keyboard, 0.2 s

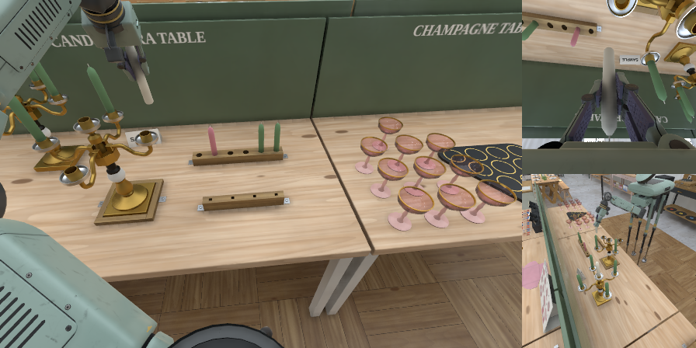R -295 215 580, -13 85 52, -97 0 -24, 20. Base. Camera 1353, 0 70 71, 100 0 0

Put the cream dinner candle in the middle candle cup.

> a42 r26 s25 q5 x20
